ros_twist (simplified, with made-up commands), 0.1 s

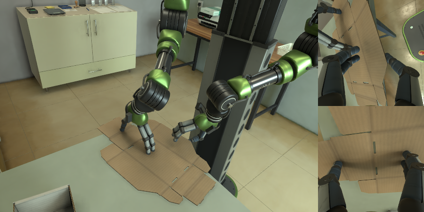R 403 -111 14, 1 0 -100, 4 100 0, 126, tips 0 -78 143, 12 78 144, -12 78 144. L 297 24 35, 38 -51 -77, -71 38 -60, 55, tips 0 38 145, 12 -34 147, -12 -34 147. Base. Camera 861 321 592, -67 -49 -56, -64 76 9

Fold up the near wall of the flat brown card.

right_twist: {linear: {x: -0.002, y: 0.002, z: -0.005}, angular: {x: 0.00, y: 0.00, z: 0.00}}
right_gripper: {position: 0.123}
right_thumb: {thumb_x: 0.000, thumb_y: 0.035, thumb_z: 0.012}
right_index: {index_x: 0.000, index_y: -0.033, index_z: 0.012}
right_middle: {middle_x: 0.000, middle_y: -0.029, middle_z: 0.012}
left_twist: {linear: {x: 0.038, y: 0.002, z: 0.089}, angular: {x: -0.07, y: -0.09, z: 0.03}}
left_gripper: {position: 0.052}
left_thumb: {thumb_x: 0.000, thumb_y: 0.000, thumb_z: 0.000}
left_index: {index_x: 0.000, index_y: 0.000, index_z: 0.000}
left_middle: {middle_x: 0.000, middle_y: 0.000, middle_z: 0.000}
cmd_vel: {linear: {x: 0.000, y: 0.000}, angular: {z: 0.00}}
